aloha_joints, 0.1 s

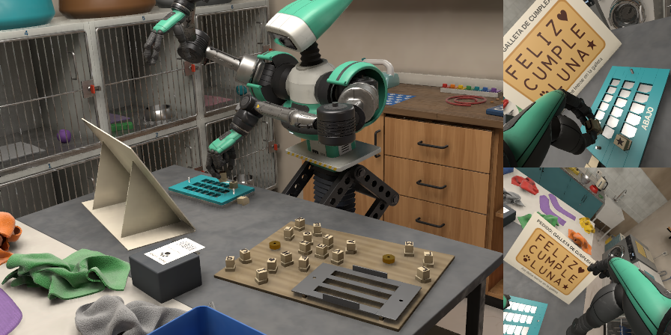R joints 127 38 -68 94 -96 107 -127, 479 -130 425, 0 0 -100, 100 0 0, 96, tips 15 -12 123, 21 106 124, 4 106 125, -13 107 122, -28 104 102. L joints 96 40 -90 131 53 -79 74, 415 9 86, 0 0 -100, -94 34 0, 15, tips 15 -31 124, 24 -61 125, 6 -61 125, -10 -42 56, -22 -41 51. Torso joints 223. Base. Camera 1272 1498 667, -52 -80 -32, -83 56 -6
[1.684, 0.698, -1.567, 2.278, 0.922, -1.374, 1.294, 0.15, 0.015, -0.031, 0.124, 0.024, -0.061, 0.125, 0.006, -0.061, 0.125, -0.010, -0.042, 0.056, -0.022, -0.041, 0.051, 2.222, 0.669, -1.186, 1.639, -1.668, 1.873, -2.209, 1.00, 0.015, -0.012, 0.123, 0.021, 0.106, 0.124, 0.004, 0.106, 0.125, -0.013, 0.107, 0.122, -0.028, 0.104, 0.102, 0.223, 0.000, 0.000, 0.000]

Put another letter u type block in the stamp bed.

[1.650, 0.334, -1.567, 2.128, 0.873, -1.747, 1.774, 0.00, 0.017, -0.047, 0.119, 0.023, -0.053, 0.123, 0.006, -0.053, 0.122, -0.011, -0.042, 0.056, -0.021, -0.041, 0.052, 2.222, 0.669, -1.185, 1.640, -1.667, 1.873, -2.208, 1.00, 0.015, -0.012, 0.123, 0.021, 0.106, 0.124, 0.004, 0.106, 0.125, -0.013, 0.107, 0.122, -0.028, 0.104, 0.102, 0.223, 0.000, 0.000, 0.000]
